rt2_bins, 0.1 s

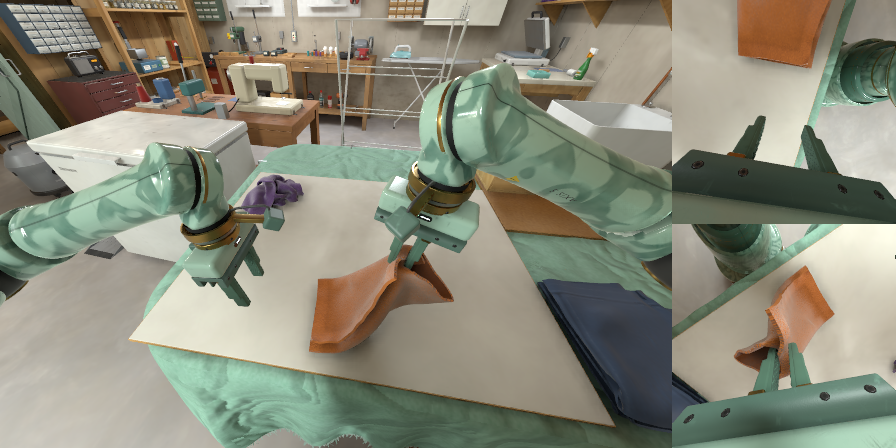R 426 -57 1020, 3 11 -99, 32 94 11, 14. L 389 193 951, -1 -13 -99, -100 0 1, 51. Base. Head 8 42. Camera 183 12 1299, 74 10 -67, 14 -99 0

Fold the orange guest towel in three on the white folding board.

0 128 128 129 127 127 127 238 128 128 128 128 128 128 138 128 128 128 128 128
